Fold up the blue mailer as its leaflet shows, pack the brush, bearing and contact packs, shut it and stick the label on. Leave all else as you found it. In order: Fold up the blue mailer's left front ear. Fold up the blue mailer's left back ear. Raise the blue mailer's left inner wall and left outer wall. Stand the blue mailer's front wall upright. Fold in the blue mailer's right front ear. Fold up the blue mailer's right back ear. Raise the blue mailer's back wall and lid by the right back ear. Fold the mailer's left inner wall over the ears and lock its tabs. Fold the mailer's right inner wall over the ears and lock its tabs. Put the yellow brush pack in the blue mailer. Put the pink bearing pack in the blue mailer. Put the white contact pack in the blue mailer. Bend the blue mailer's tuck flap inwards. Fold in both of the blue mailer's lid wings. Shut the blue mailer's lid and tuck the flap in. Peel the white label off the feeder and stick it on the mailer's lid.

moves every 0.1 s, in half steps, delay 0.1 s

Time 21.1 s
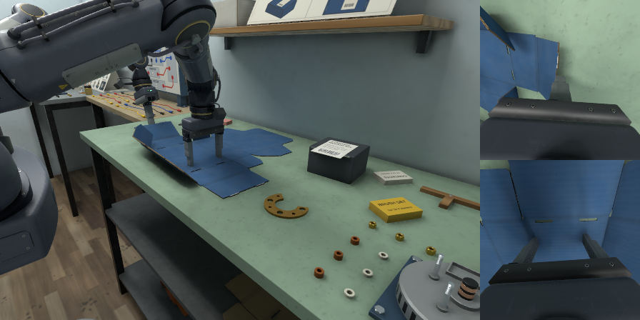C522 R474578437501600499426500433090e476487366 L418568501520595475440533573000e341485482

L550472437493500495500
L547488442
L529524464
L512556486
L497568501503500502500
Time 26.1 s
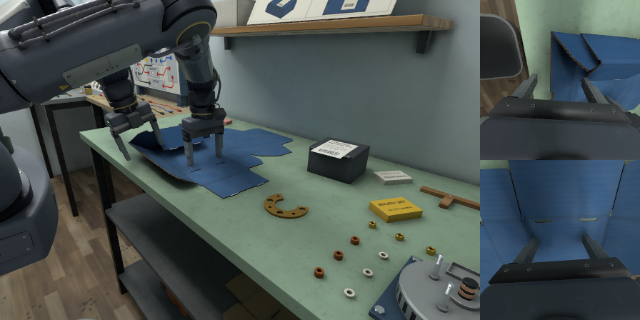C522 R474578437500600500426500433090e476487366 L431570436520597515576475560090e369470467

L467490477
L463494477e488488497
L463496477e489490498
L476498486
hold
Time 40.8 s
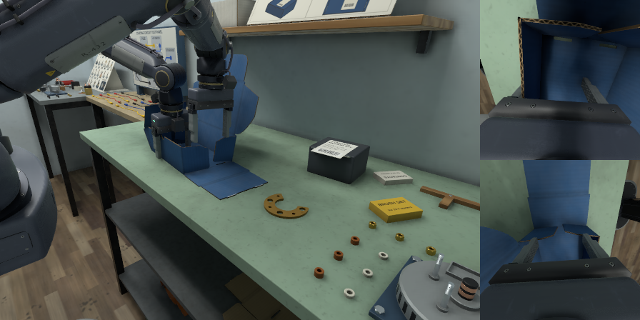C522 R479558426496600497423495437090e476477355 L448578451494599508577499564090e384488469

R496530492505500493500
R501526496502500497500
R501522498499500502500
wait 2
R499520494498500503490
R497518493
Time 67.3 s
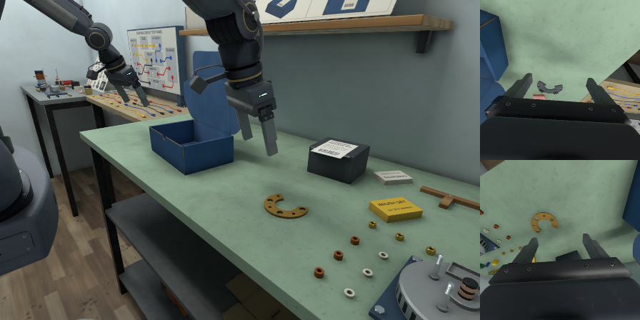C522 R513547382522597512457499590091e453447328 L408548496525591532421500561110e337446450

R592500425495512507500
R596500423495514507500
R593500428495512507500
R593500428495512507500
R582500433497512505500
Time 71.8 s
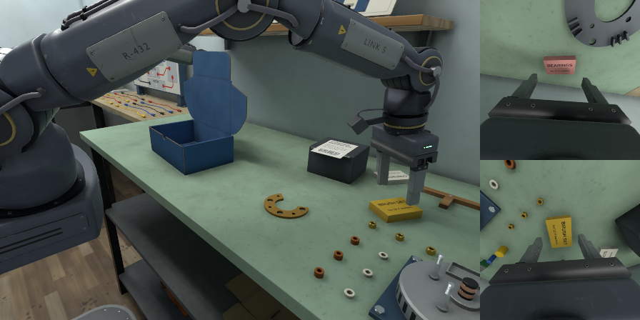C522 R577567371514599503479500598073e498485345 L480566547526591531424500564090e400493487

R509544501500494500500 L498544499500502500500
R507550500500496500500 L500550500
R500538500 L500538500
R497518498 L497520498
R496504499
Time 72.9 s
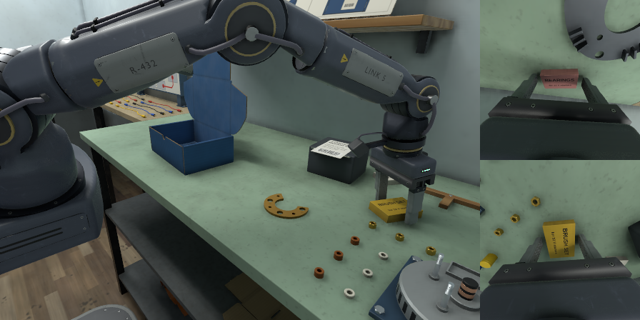C522 R579577371513599503476500597073e500492346 L480577547526591531424500565090e402499488

hold
R498496499500500500496 L498498499499500497496
hold
R497498501 L496498499500500500500
R497498501500500500496
L497498501500500500496
R497498501500500500496 L498498499500500500496
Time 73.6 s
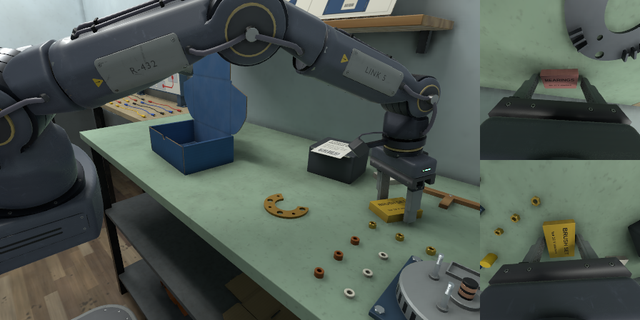C522 R579577371513599503476500597064e500492346 L480577547527591531424500565086e401499488

L497498498500500500496
R496498499501500498496 L497498498500500500496
L497498501500500500496
R498496499500500500496 L498498499500500500496
L498498499500500500496
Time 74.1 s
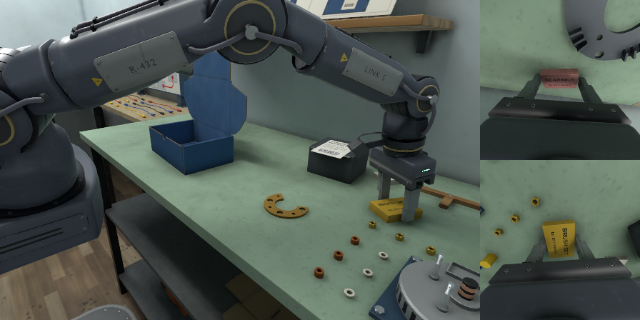C522 R579577371514599504476500597056e500491346 L480577547526591531424500565076e402499488

R497498501500500500496 L498500499500500500496
hold
L497500498500500500496
hold
hold
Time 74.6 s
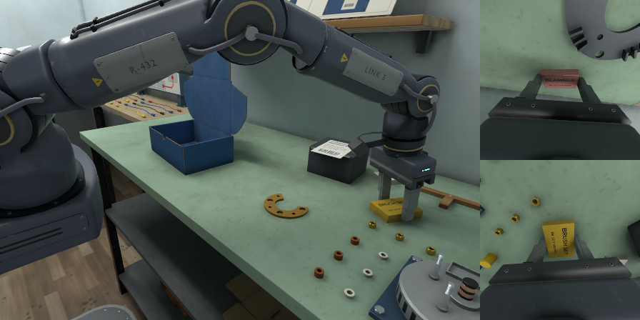C522 R579577371513599503476500597054e500491346 L480576547526591531424500565072e402499488

hold
R498470499 L494468498
R495440497 L487442491
R477424484 L461442471501500498496
R458428474 L433470452
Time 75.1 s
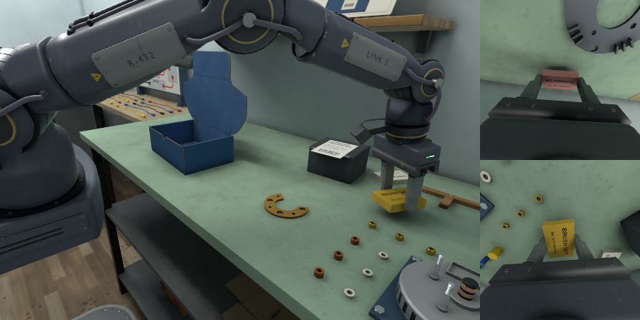C522 R578569370514599504476500597054e499488346 L479569546527591531424500565070e400494488

R442422475500506500500 L418484442e433418495
R427418487500516500500 L411492435e433422488
R407440512499530502500 L409496431e440428481
R391468535499544502500 L407494430
R384486547500550500500 L408480433
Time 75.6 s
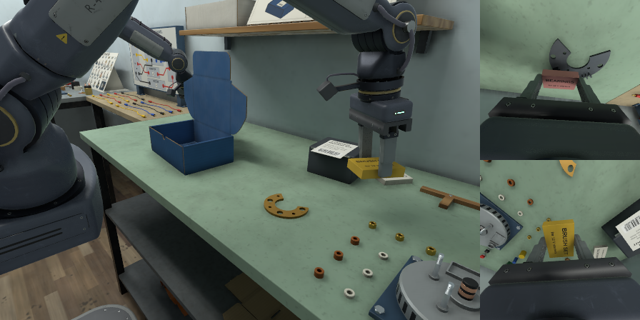C522 R559552368514599501492500600054e486465339 L456566529527591532424500565070e382470485

R384490547500552500500 L409460435
R385490545499552502500e449454514 L412444438499510502500
R388492544499552502500 L418438442499524504500
R397492541502546501500 L440452457500536507500
R413494535502540501500 L463476472500544507500
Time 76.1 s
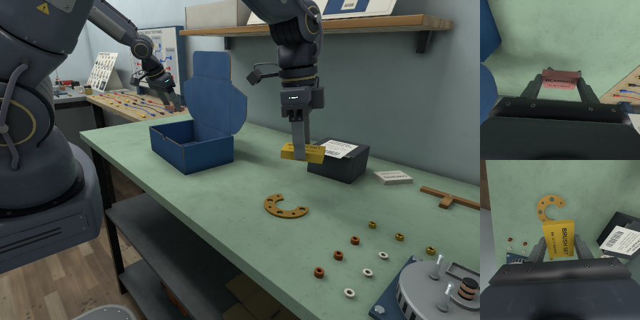C522 R528549381513599494539500592054e470449344 L433553513529591528432499573070e362452473

R426494530500536500500 L481490482500548507500
R425494531500534500500 L484492484500550507500
R422492529500534500500 L482492483500550507500
R421494531502536501500 L482492483500550507500
R416494545502534501500 L481492482500558507500
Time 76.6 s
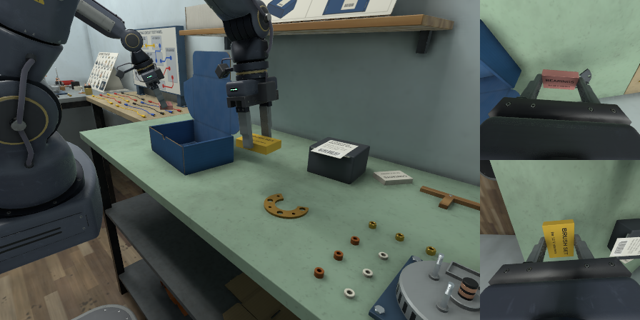C522 R507548390511599490567500574054e461443347 L428551508532594514471495596070e350452473

R411496563500530500500 L480492479499568509500e467522521
R417498579499518502500 L477492480500572510500e473524522
R425500589499508502500 L476492479500574510500e479522520
R435500591 L478492475500572510500e488520518
R434502593 L476492474500574510500
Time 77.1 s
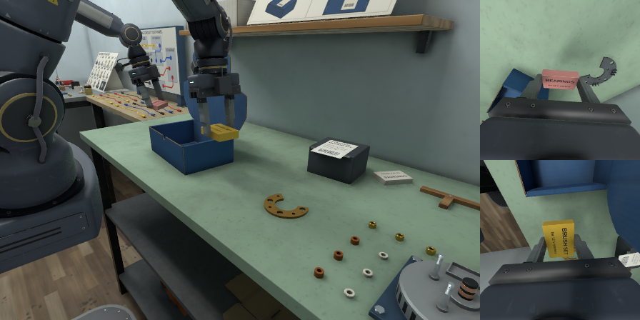C522 R486548410508599488580501560054e457442357 L422549503527596494534496594070e343456478

R436502594503500499500 L475492476500574510500
R437502593 L477492477502572508500
R446520579 L485494483501550506500
R458546561 L493496493501520503500
R477568533e509536557
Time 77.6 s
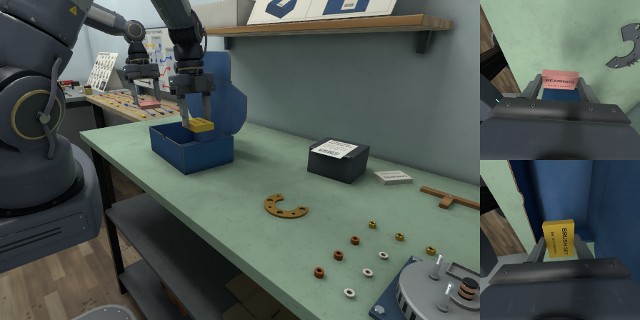C522 R470551434509599488580500560054e453447376 L417548498513598483580500561070e342460481

R492580509
R501580496
R501572496
R499556497
R499542497
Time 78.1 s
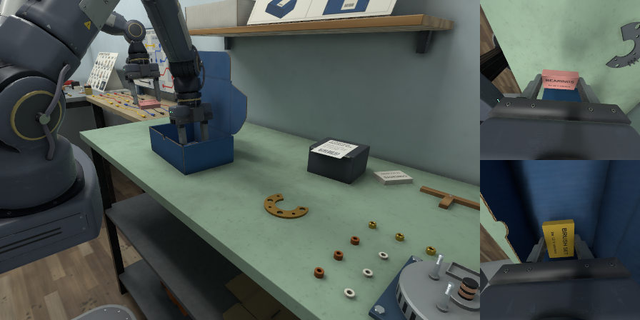C522 R468572437508599489580500560054e455456389 L417548498513598483580500561070e342460481

R501524496
hold
hold
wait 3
R502498497 L503496495
hold
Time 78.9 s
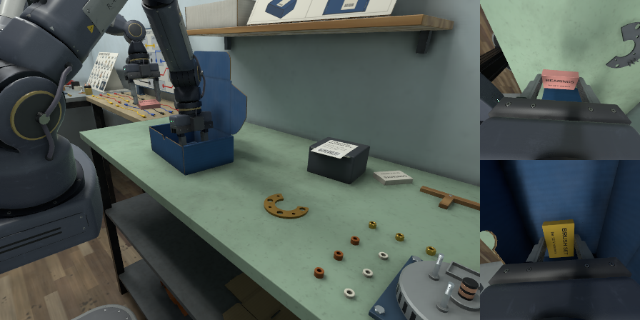C522 R468576437509599489580500560054e456459392 L417548498513598483579500561070e342460481

hold
hold
R499500497500500500513
hold
hold
hold
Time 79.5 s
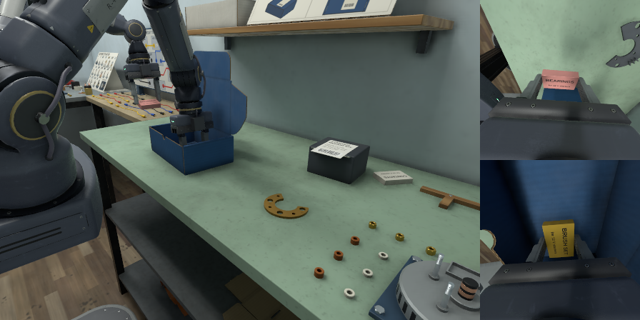C522 R468576436509599489580500560062e456459392 L417547498513598483579500561070e342460481

R499496497
R499470497
R499436497
R499412497
R499402497e493462449 L502498494
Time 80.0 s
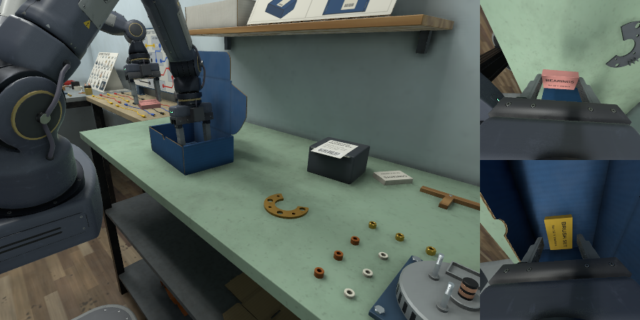C522 R468568436509599489580500560067e455455389 L417548498513598483579500561070e342460481

R510406482 L520498475
R524422458 L542498449
R540450430 L558498428
R554476406 L569498416
R560494398 L572498416e558508511
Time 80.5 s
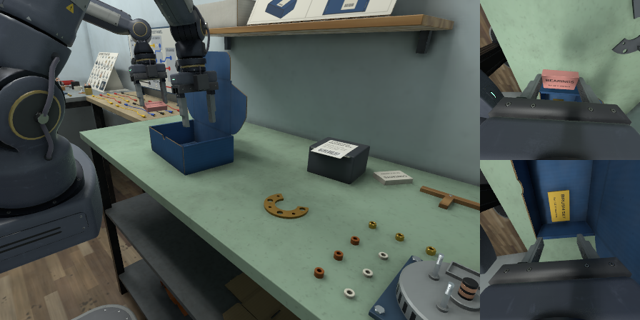C522 R475548426509599489580500560067e454445371 L427548486513598484580500561070e347460482

R561494396 L573500414e564512509
R561494396 L572504416e569512508
R559494400 L565512423
R553494408 L547536445
R543494423 L526566469
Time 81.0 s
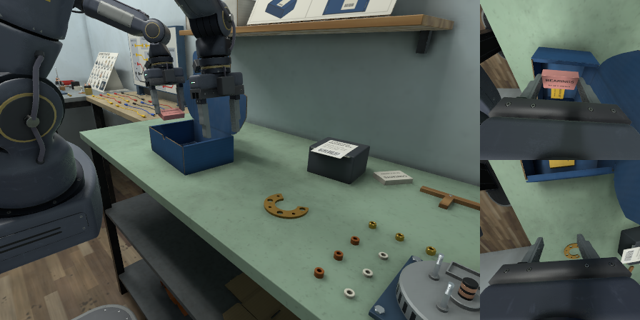C522 R491547399508599489580500560067e456441352 L446550465513598484580500561070e365462484

R524496454 L508580488
R507498483 L499580497
R499498497 L497566501
L497548501
L498536499
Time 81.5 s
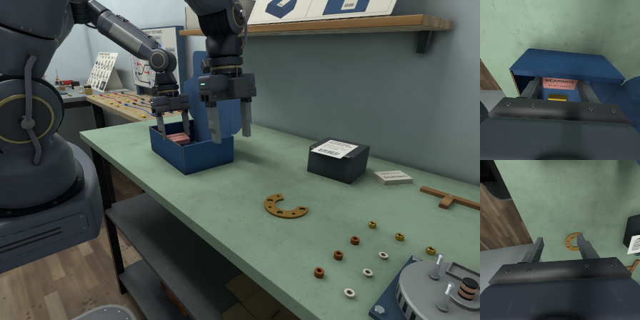C522 R496546391508599489580500560067e455440345 L448570463513598483579500561070e375470488

L498532499
L498518499
hold
L498502499
hold
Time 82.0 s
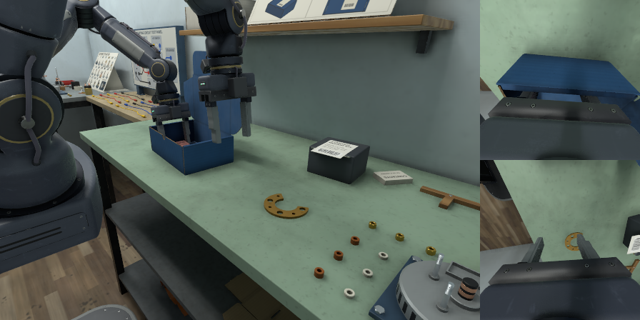C522 R496546391508599489580500560067e455440346 L448575463513598483580500561070e378474489

L498500499
hold
hold
R497500501
hold
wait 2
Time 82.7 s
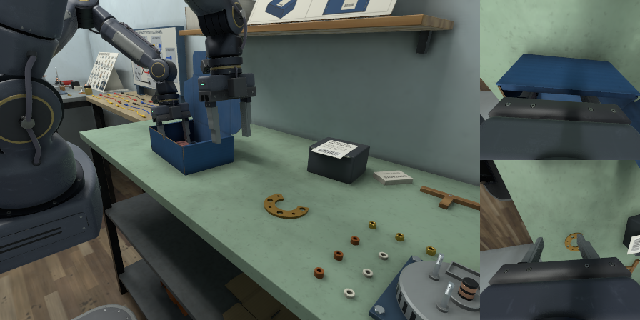C522 R496546391508599489580500560067e455440346 L448575463513598483579500561070e378474489

R511498495501470496500 L498500499500500500515
R521500490503440492500 L498494499
R524500490504432491500 L498464499e485490497
R524500490503430488500 L498428499
R524498490503430488500 L498406499
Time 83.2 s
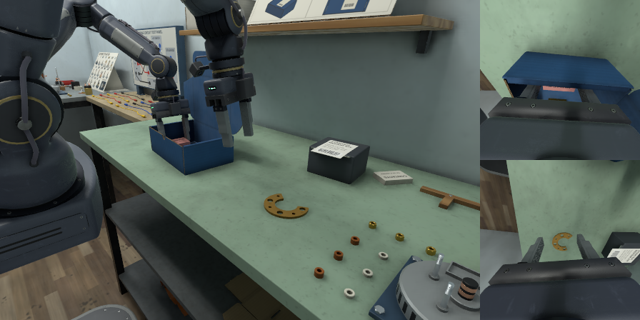C522 R500547389517598496549495587067e454440342 L448570463513598483579500561073e377473489

R524498490502430489500 L494402501
R526500491502430489500 L474412516501490503500
R524502490502430489500 L450432534504478505500
R523498491504434491500 L431458548504470508500
R520498492503438492500 L421480555504468508500
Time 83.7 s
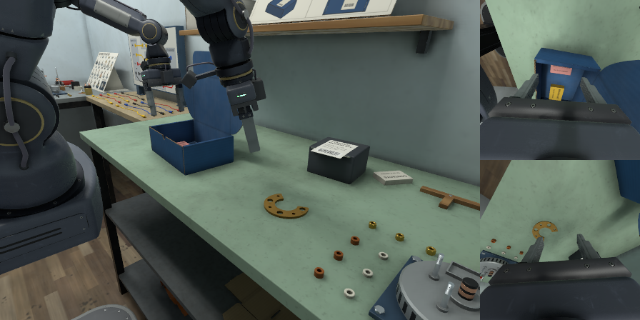C522 R507547387524596513485491598067e453440334 L441548468512598487573500569085e364460482

R520500492501442491500 L420492554503468507500
R520500492501444491500 L422494554503468507500e445478475
R517500492503446492500 L423494552504468508500
R517500492503448492500 L425494550504468508500
R520500492503446492500 L423492552504468508500
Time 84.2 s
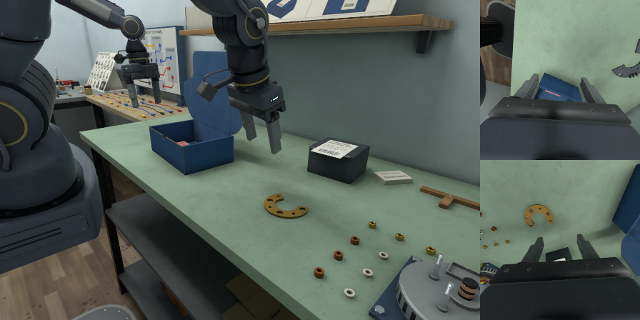C522 R512547385520594527437491577067e455442329 L420546483509599493548502587085e348452473

R520500492501444491500 L421492555503468509500
R517500492502442489500 L420492554503466509500
R520500492502438489500 L417492557504466508500
R521500490502434489500 L422492554504468508500
R523500491504434491500 L432494546504472508500
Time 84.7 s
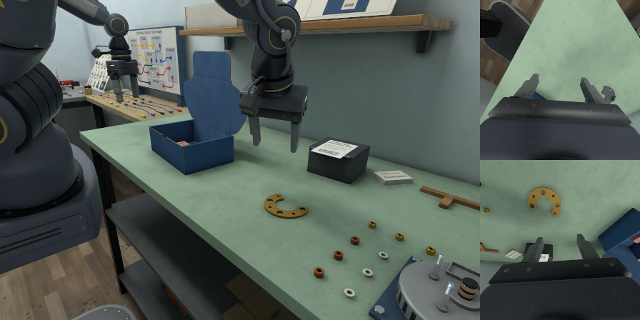C522 R518547383510592538405497533067e461446325 L398544498503600498518501598085e340446464

R513500495502460494500 L461496525504484505500
hold
R498498499500498500500
L498500499
hold
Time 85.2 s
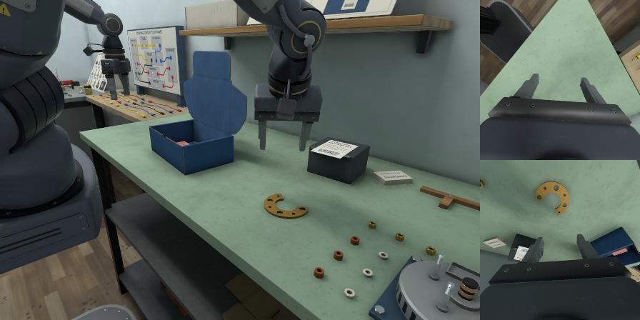C522 R521548382503591541400500508067e465449323 L392544503500600500508500600085e338445461

hold
L498498499
L497498501
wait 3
B499497502
B497489508
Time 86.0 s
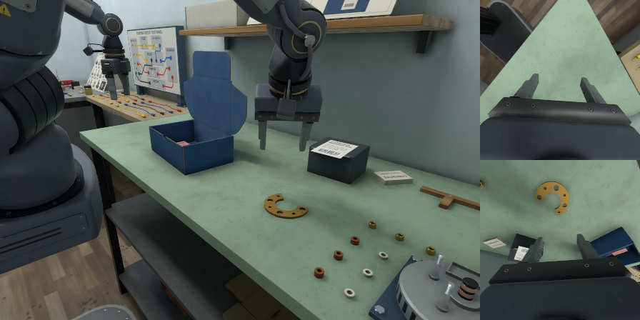C522 R521548382503591541400500509067e465449323 L392544503500600500508500600085e338445461

B495478517
B493467525
B491457533
B489449539
B488442544
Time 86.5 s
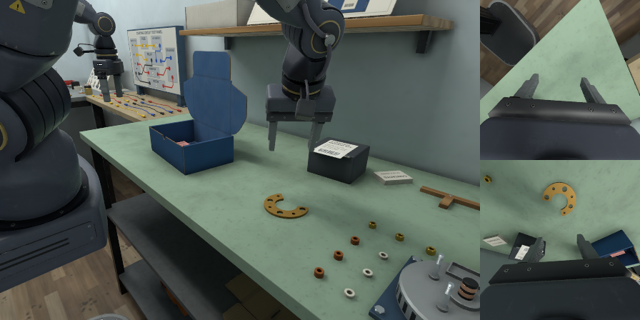C522 R526548381500591541400500501067e475449317 L389544492500600500501500600085e339445446

B487437547
B487436548
B487438548
B488440546
B489446541
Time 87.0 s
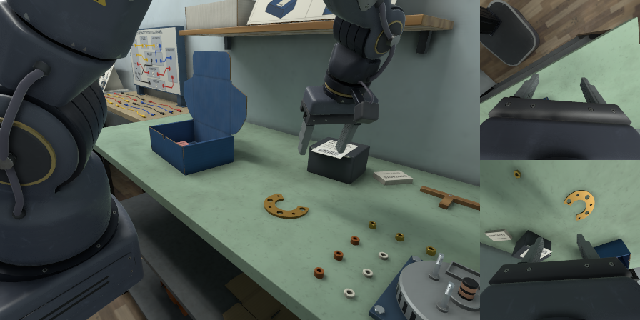C522 R541548378493591540401500484067e501449306 L385544462500600500483500599085e344445409

L497500501 B490452536
B491461530
B493471523
B496482514
B499493506
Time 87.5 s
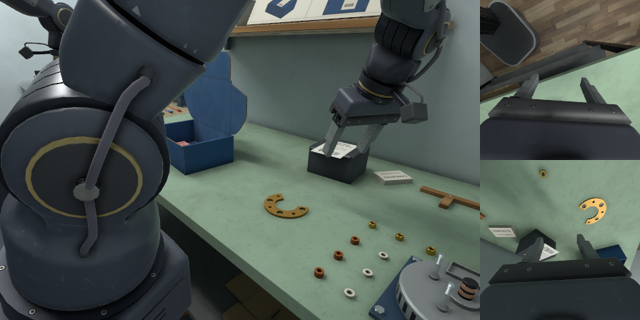C522 R551548377488591539404499471067e521449302 L386544442500600500471499596085e352445383

hold
hold
hold
R501498496
hold
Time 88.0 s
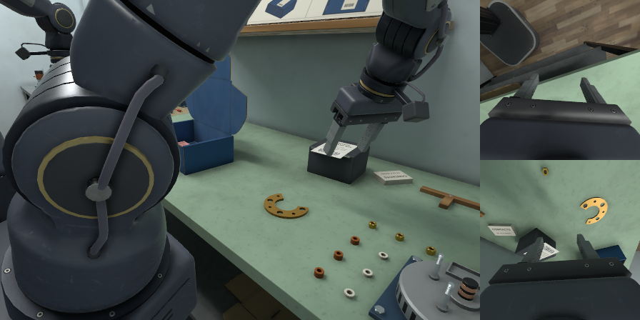C522 R551548378488591539405500470067e522449301 L385544441500600500470500595085e352445382

hold
R502502501500500500529
R521522515
R546544529
R561560539
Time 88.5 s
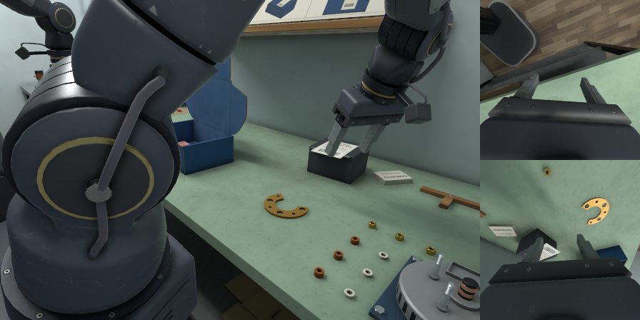C522 R553549379488591539405500470067e525451303 L385544440500600500470500595085e352445381

R566564542
R566554545
R571544548
R573526552
R574510555
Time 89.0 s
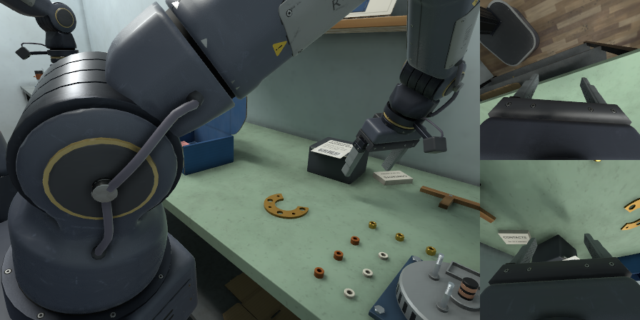C522 R571565391487591538405499470096e540468315 L386544440500600500470500595085e352445381

R575500556
R574498555
R570498553
R559498545
R537498528
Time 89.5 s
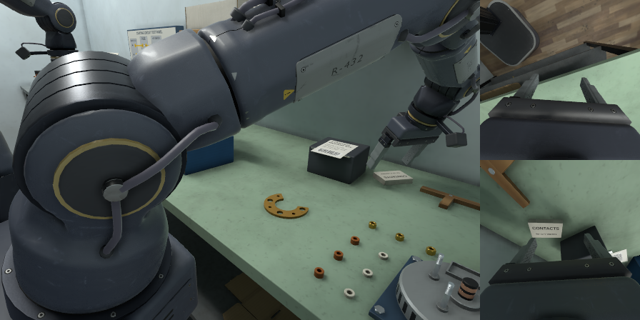C522 R591566406487591538405499470096e546488331 L386544440500600500470500595085e352445381

hold
hold
hold
hold
hold
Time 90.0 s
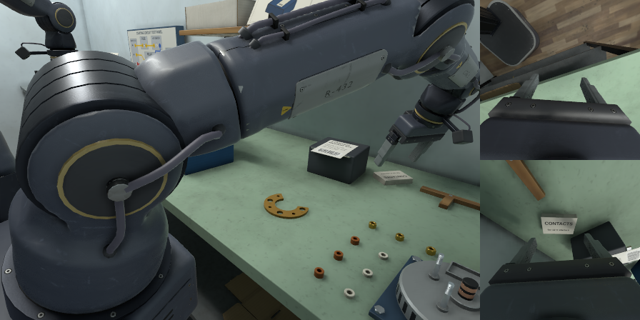C522 R596566410487591539405499470096e547495336 L386544440500600500470500595085e352445381

R501520496
R501542491
R500550493
R499540497
R498522499
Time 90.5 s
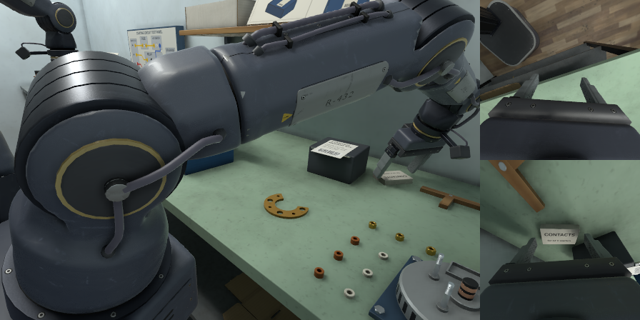C522 R597575409487591539405499470096e548498336 L386544440500600500470500595085e352445381

hold
hold
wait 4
R497496498
hold
hold
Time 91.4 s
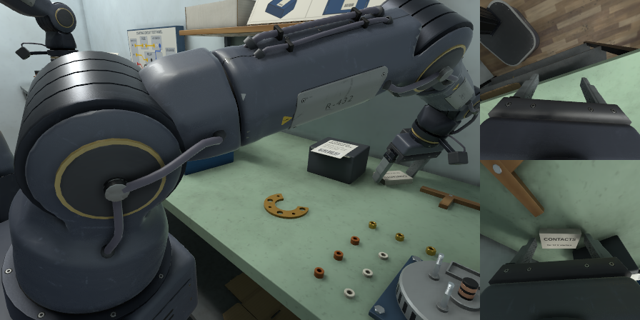C522 R596577409487591539405500470096e548499336 L386544440500600500470500595085e352445381

hold
R498498499501500498496
hold
hold
hold
